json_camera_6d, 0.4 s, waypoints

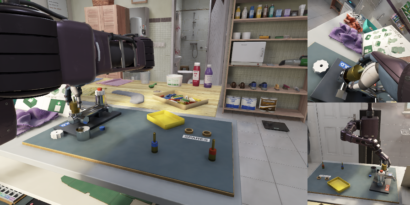R -325 5 781, 0 95 30, -80 -18 58, 51, tips 13 7 105, 20 71 105, 5 71 105, -8 34 50, -18 33 46. Base. Camera 1155, -1 -95 -30
{"arm": {"position": [-0.325, 0.005, 0.781], "rotation": [-0.605, 0.239, -0.759, -0.796, -0.176, 0.579], "gripper": 0.051, "thumb": [0.013, 0.007, 0.105], "index": [0.020, 0.071, 0.105], "middle": [0.005, 0.071, 0.105], "ring": [-0.008, 0.034, 0.050], "little": [-0.018, 0.033, 0.046]}, "base": [0.000, 0.000, 0.000]}

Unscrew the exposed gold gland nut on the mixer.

{"arm": {"position": [-0.325, 0.006, 0.780], "rotation": [-0.992, 0.048, -0.121, -0.129, -0.292, 0.948], "gripper": 0.050, "thumb": [0.013, 0.008, 0.105], "index": [0.020, 0.071, 0.105], "middle": [0.005, 0.072, 0.105], "ring": [-0.008, 0.034, 0.055], "little": [-0.017, 0.033, 0.049]}, "base": [0.000, 0.000, 0.000]}
